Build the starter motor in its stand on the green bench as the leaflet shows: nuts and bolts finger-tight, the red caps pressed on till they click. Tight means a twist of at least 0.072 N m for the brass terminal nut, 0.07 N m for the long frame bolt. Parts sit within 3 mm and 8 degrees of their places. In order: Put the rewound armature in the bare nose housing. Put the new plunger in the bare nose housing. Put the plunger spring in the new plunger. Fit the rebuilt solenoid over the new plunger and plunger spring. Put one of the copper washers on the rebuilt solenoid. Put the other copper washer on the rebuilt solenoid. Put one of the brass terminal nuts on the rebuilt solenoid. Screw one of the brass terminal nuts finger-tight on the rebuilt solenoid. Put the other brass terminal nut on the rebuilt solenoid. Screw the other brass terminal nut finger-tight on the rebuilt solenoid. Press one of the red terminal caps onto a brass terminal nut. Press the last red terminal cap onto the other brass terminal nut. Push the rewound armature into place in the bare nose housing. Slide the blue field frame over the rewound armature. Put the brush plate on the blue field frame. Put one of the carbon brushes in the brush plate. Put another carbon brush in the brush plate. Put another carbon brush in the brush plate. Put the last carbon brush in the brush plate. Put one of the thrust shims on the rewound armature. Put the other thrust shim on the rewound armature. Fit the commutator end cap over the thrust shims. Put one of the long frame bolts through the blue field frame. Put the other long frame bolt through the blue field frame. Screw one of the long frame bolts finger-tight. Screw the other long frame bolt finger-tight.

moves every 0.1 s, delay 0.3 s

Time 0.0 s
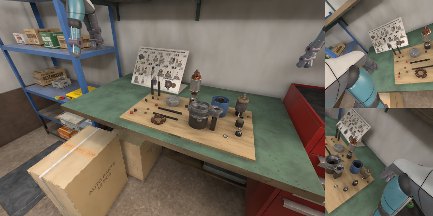C531 R606527344500600500503500600119t521486652i530630654m506630655e657492217 L443517364500600499497499400119t521514652i530370654m506370654e355518286

hold
B502502498
B506506493
B511511485
B517517477
B523523469
B529528463
B533531458
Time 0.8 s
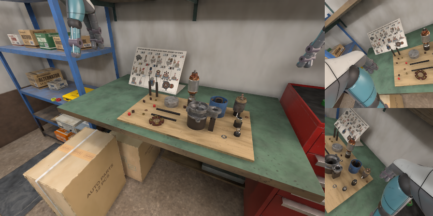C531 R606527344500600500503500600119t521486652i530630654m506630655e657493217 L443517364500600500497500400119t521514652i530370654m506370654e354518287

B535533455
B537535452
B539537450
B539537449
B538536451
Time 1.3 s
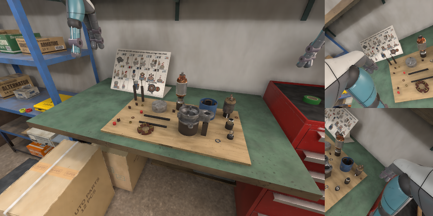C531 R606527344500600500503500600119t521486652i530630654m506630655e658493217 L443517364500600499497499400119t521514652i530370654m506370654e355518286

B536534454
B533531457
B529527462
B524523468
B519519475
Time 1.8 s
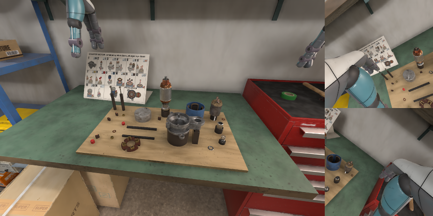C531 R606527344500600500503500600119t521486652i530630654m506630655e658493217 L443517364500600499497499400119t521514652i530370654m506370654e355518286

B513514482
B507507490
hold
hold
hold
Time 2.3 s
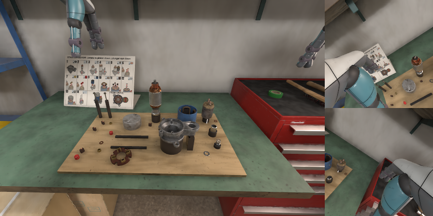C531 R606527344500600500503500600119t521486652i530630654m506630655e658492216 L443517364500600499497499400119t521514652i530370654m506370654e355518286

hold
hold
R488502500500496500500 L509507507500501500500t500499500i500501500m500502500
R478504498500491500500 L521514513500503500500t500495501i500505501m500505500
R471506497500486500500 L533522520500505500500t500492501i500508501m500508500
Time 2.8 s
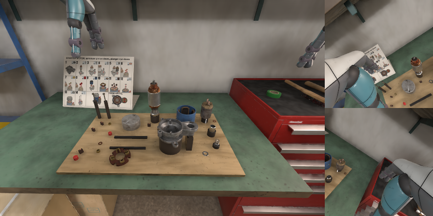C531 R606527344500600500503500600119t521486652i530630654m506630655e657492217 L443517364500600499497499400119t521514652i530370654m506370654e355518286

R469507497500483500500 L538527526500507500500t500490501i500509501m500510500
R468507497500481500500 L541529527500509500500t500490500i500510500m500511500e523507524
R469506497500481501500 L541529527501509500500t500490500i500510500m500511500
R471505496500481501500 L541528526501509500500t500491501i500504500m500503500
R471505496500481501500 L542529526501510499500t500498500i500499500m500501500
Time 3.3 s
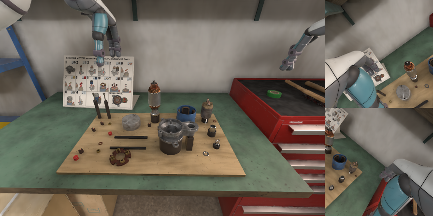C531 R592529343501600500479500598119t521486652i530630654m506630655e657492220 L459528374500600498488498401099t522502653i530383655m506382654e364521296

R471506497500480501500 L541530527501510499500t500499500i500501500m500502500
R470506497500480501500 L539532526501509499500t500493500i500505500e525513520
R469507497499481501500 L536536524501508500500t500481500i500513501m500507500
R468506496499482501500 L531539520501507500500t500501500i500500499m500501500
R469506496500485501500 L521537514501505499500i500497499
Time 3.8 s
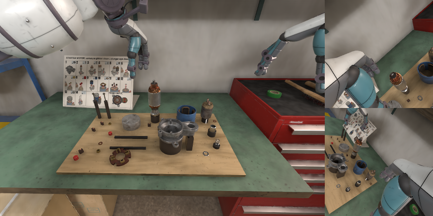C531 R577532341501600500447500585119t521486652i530630654m506630655e656491227 L479542387500600499471499404085t522494653i530389655m506388654e377527308

R473505497500488501500 L510533507501503499500
R483503498500493501500 L503519502
hold
hold
R502500499500500500500
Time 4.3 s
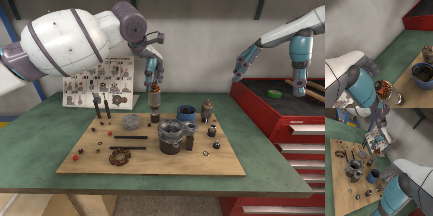C531 R563535340500600500429500570119t521486652i530630654m506630655e653489234 L489559393500600499464499407084t522494654i530390654m506389654e383536313

L500501500
hold
hold
L499501500
hold
